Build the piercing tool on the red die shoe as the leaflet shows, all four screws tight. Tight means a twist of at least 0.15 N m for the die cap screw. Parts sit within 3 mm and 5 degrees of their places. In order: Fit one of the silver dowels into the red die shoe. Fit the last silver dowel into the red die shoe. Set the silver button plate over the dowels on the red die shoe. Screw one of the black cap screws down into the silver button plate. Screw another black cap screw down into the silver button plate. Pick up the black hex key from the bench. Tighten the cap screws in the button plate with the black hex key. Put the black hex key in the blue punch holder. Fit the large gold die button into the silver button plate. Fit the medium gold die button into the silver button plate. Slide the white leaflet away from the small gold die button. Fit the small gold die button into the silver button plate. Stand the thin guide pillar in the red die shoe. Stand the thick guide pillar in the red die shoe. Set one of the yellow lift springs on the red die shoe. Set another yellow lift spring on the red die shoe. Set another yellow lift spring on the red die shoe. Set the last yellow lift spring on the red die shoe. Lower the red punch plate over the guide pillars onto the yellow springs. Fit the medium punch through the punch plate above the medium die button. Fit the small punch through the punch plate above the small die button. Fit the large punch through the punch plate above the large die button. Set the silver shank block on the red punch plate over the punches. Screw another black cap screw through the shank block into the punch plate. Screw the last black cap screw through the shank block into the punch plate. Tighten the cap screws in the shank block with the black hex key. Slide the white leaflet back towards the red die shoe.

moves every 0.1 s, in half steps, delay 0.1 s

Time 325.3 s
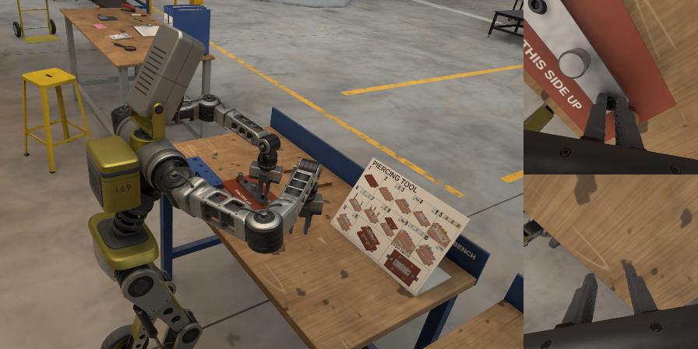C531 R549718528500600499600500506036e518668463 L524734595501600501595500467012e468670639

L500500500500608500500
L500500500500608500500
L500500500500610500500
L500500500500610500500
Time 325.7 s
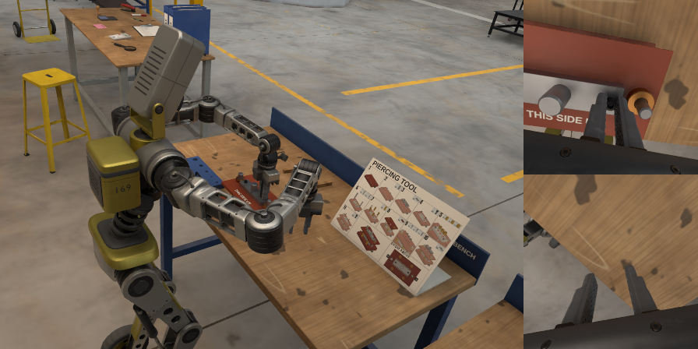C531 R549718528500600499600500506036e518668463 L524734595501600500540500408012e468672639

L498500500500610500500
L498500500500610498500
L498500500500610500500
L498500500500608500500
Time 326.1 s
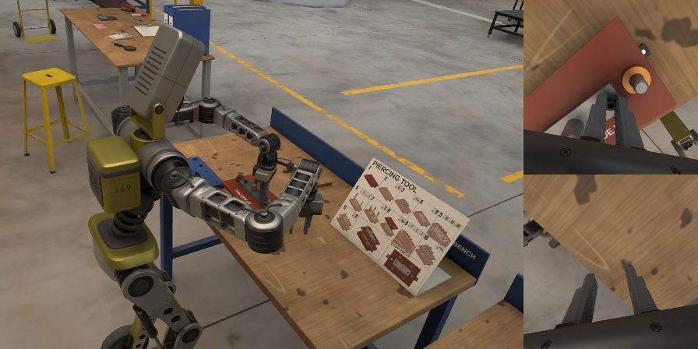C531 R549718528500600499600500506036e518668463 L524734594501600499458500409012e467673640

L498500500500608500500
L498500500502610500500
L498500500502610500500
L498500500500610500500
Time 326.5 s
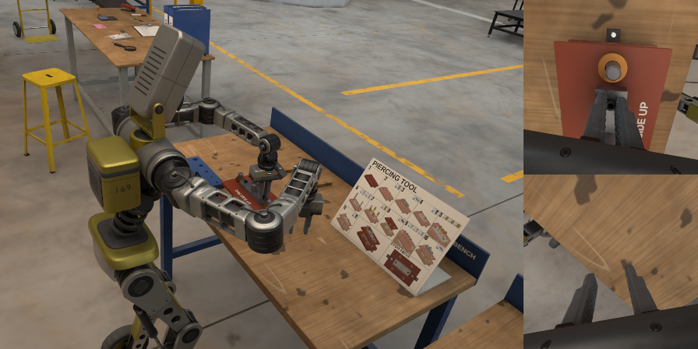C531 R549718528500600499600500506036e518668463 L524734594500600499405500470012e468674640

L498500500500610500500
L498500502500610500500
L498500502500610500500
L498500502500608500500
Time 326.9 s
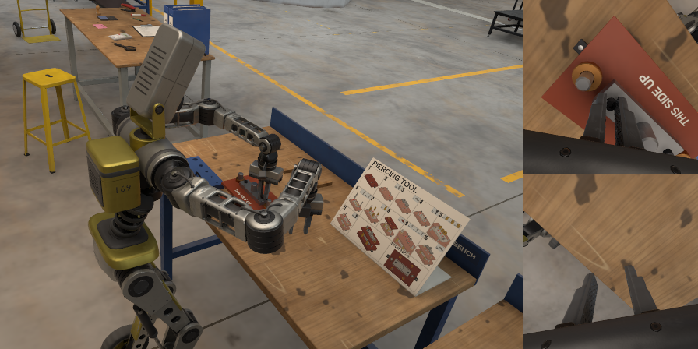C531 R549718528500600499600500506036e518668463 L524734594500600499414500551012e468675640

L498500502500608500500
L498500502502610500500
L498500502502606500500
L498500502500588500500
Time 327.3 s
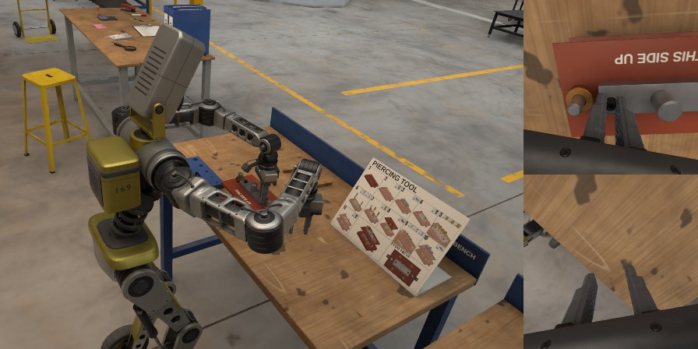C531 R549718528500600499600500506036e518668463 L524734595499600500481500598012e468675639

L498500502500566500500
L498500502500536500500
hold
hold
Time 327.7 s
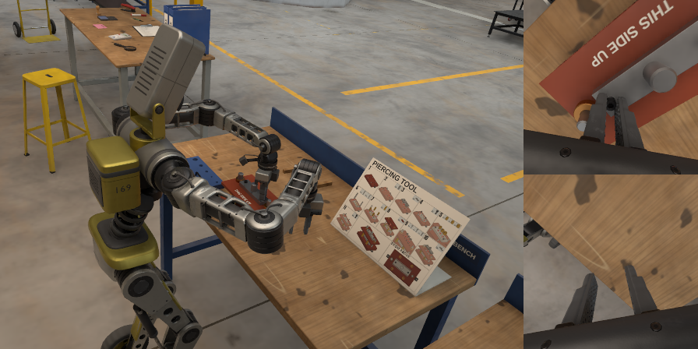C531 R549718528500600499600500506036e518668463 L524734595500600500531500595012e468675640

L500500500500500500500
hold
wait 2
L500500500500474500510
L500500500500444502509
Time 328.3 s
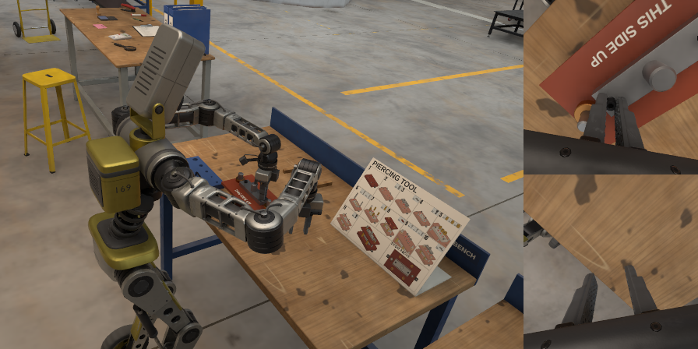C531 R549718528500600499600500506036e518668463 L524734595500600500531500595012e468675639

L500500500500418502500
L500500500500398500500
L500500500500390500500
L500500500500388500500
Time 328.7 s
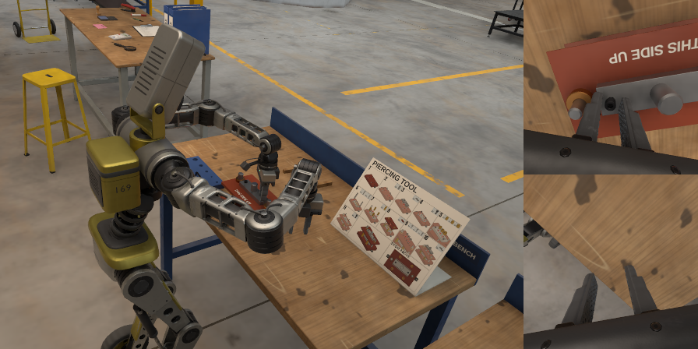C531 R549718528500600499600500506036e518668463 L524734595499600500473500596022e468675639

L500500500500388500500
L500500500500388500500
L500500500500388500500
L500500500500388500500
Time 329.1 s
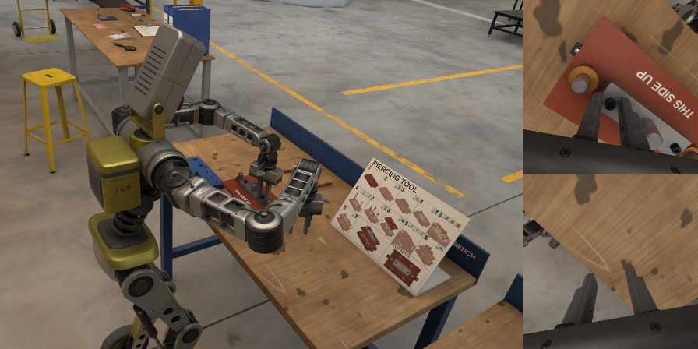C531 R549718528500600499600500506036e518668463 L524734595499600499410500543021e468675640

L500500500500388500500
L500500500500388500500
L500500500500388500500
L500498500500388500500
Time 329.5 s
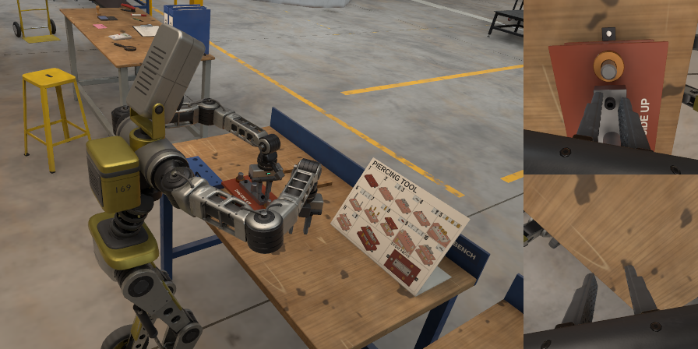C531 R549718528500600499600500506036e518668463 L524734595500600499409500460021e467674640

L502498500500388500500
L502500500500388500500
L500500500500388500500
L500500500500388500500
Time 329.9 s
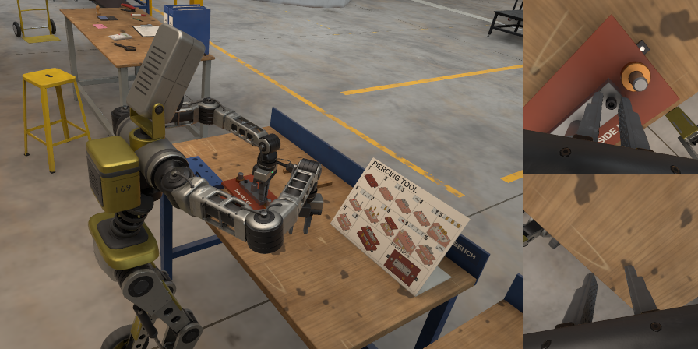C531 R549718528500600499600500506036e518668463 L524734595501600500471500404021e468674640

L500500500500388500500
L500500500500388500500
L498500500500390500500
L498502500500390500500
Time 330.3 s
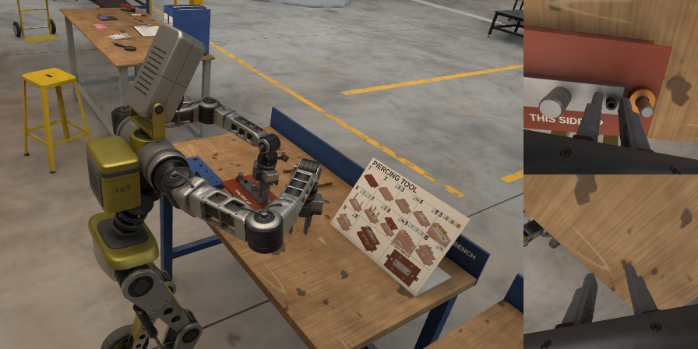C531 R549718528500600499600500506036e518668463 L524734595501600500553500415021e468673640

L500502500500388500500
L500500500500390500500
L500498500500410500500
L500498500500438500479
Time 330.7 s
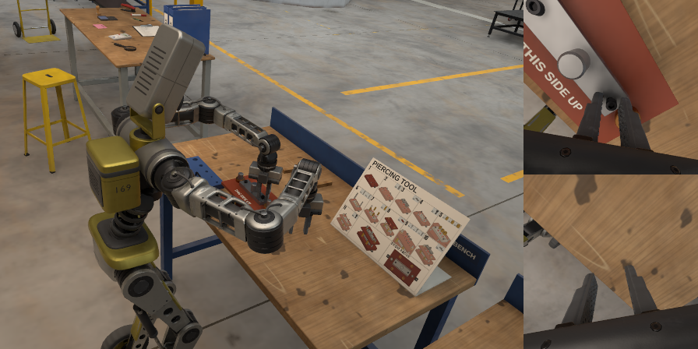C531 R549718528500600499600500506036e518668463 L524734595500600501599500484021e468673639

L500500500500488500500
L500500500500540500500
L500500500500580500500
L500500500500604500500
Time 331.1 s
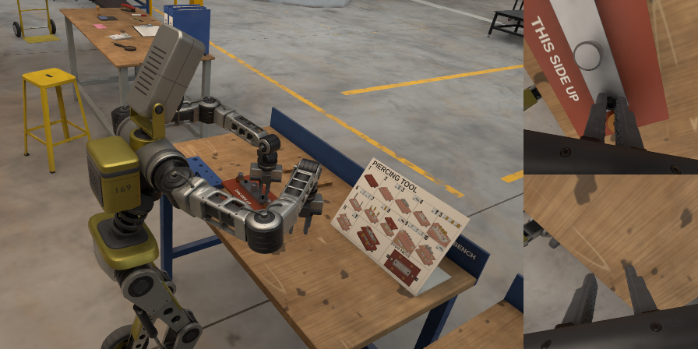C531 R549718528500600499600500506036e518668463 L524734595500600501600500495012e468672639

L498500500500610500500
L498500500500612500500
L498500500500612500500
L498500500500612500500
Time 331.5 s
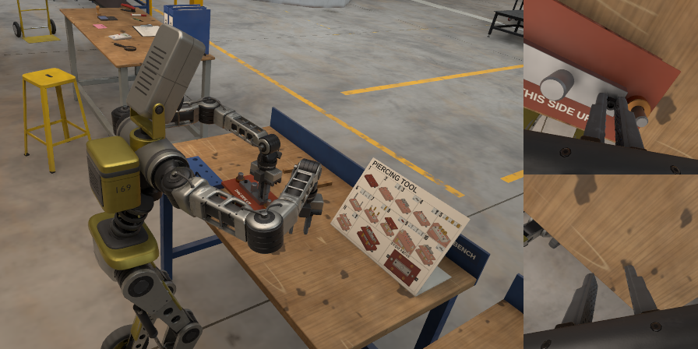C531 R549718528500600499600500506036e518669463 L524734595501600500565500424012e468673640

L498500500500612500500
L498500500500612500500
L498500500500612500500
L498500500500612500500
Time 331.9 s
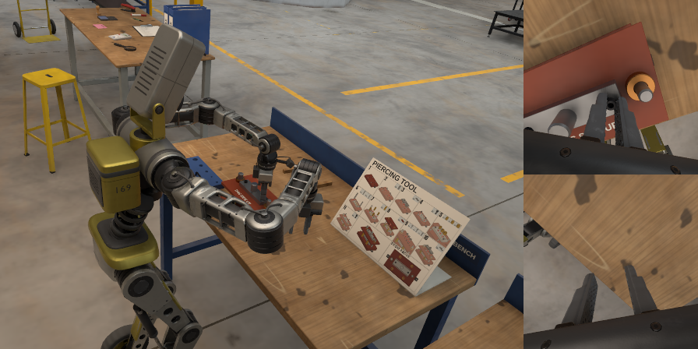C531 R549718528500600499600500506036e518668463 L524734595501600499485500401012e467674640

L498502500502612500500
L498502502502612500500
L498502502500612500500
L498502502500612500500
